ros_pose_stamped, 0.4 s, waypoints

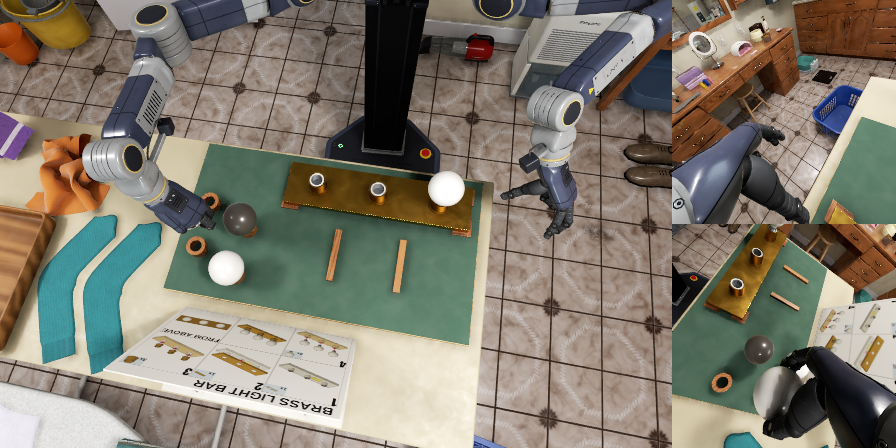R 570 -381 1080, -11 -41 -91, 26 87 -42, 73, tips 15 2 125, 24 90 125, 6 90 125, -10 41 57, -22 40 52. L 481 321 1039, 17 -27 -95, -56 -82 13, 96, tips 15 11 123, 24 -104 124, 7 -104 125, -10 -41 66, -21 -39 59. Base. Camera 840 16 1895, -32 -10 -94, -13 99 -6
right_pose: {position: {x: 0.5701, y: -0.3815, z: 1.0796}, orientation: {x: -0.138, y: -0.967, z: 0.214, w: 0.028}}
right_gripper: {position: 0.0733}
right_thumb: {thumb_x: 0.0148, thumb_y: 0.0017, thumb_z: 0.1248}
right_index: {index_x: 0.0240, index_y: 0.0899, index_z: 0.1255}
right_middle: {middle_x: 0.0064, middle_y: 0.0901, middle_z: 0.1252}
right_ring: {ring_x: -0.0099, ring_y: 0.0407, ring_z: 0.0574}
right_little: {little_x: -0.0216, little_y: 0.0404, little_z: 0.0525}
left_pose: {position: {x: 0.4807, y: 0.3212, z: 1.0392}, orientation: {x: 0.945, y: -0.283, z: 0.124, w: 0.106}}
left_gripper: {position: 0.0960}
left_thumb: {thumb_x: 0.0150, thumb_y: 0.0109, thumb_z: 0.1234}
left_index: {index_x: 0.0238, index_y: -0.1043, index_z: 0.1245}
left_middle: {middle_x: 0.0068, middle_y: -0.1039, middle_z: 0.1252}
left_ring: {ring_x: -0.0096, ring_y: -0.0405, ring_z: 0.0657}
left_little: {little_x: -0.0210, little_y: -0.0394, little_z: 0.0593}
base: {forward: 0.0000, left: 0.0000, turn_left: 0.000}

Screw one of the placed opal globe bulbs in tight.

right_pose: {position: {x: 0.5070, y: -0.2891, z: 1.0896}, orientation: {x: 0.231, y: -0.949, z: 0.207, w: -0.050}}
right_gripper: {position: 0.0587}
right_thumb: {thumb_x: 0.0172, thumb_y: 0.0317, thumb_z: 0.1228}
right_index: {index_x: 0.0226, index_y: 0.0740, index_z: 0.1253}
right_middle: {middle_x: 0.0063, middle_y: 0.0760, middle_z: 0.1234}
right_ring: {ring_x: -0.0098, ring_y: 0.0422, ring_z: 0.0559}
right_little: {little_x: -0.0214, little_y: 0.0409, little_z: 0.0516}
left_pose: {position: {x: 0.4577, y: 0.2676, z: 1.0592}, orientation: {x: 0.962, y: -0.224, z: 0.064, w: 0.140}}
left_thumb: {thumb_x: 0.0150, thumb_y: 0.0109, thumb_z: 0.1235}
left_middle: {middle_x: 0.0068, middle_y: -0.1036, middle_z: 0.1251}
left_ring: {ring_x: -0.0097, ring_y: -0.0407, ring_z: 0.0650}
left_little: {little_x: -0.0214, little_y: -0.0391, little_z: 0.0586}
base: {forward: -0.0001, left: -0.0001, turn_left: 0.000}
